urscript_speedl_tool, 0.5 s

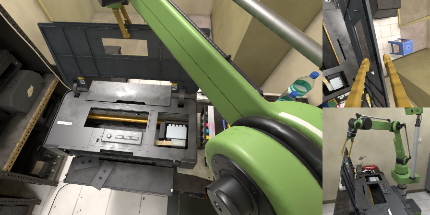R -153 403 611, 3 94 34, 10 -34 93, 40. Camera 958, -3 86 51, 100 4 0

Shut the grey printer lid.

speedl(in_tool([0.002, -0.019, -0.010, -0.02, 0.00, 0.00]), a=5)
rq_move(171)
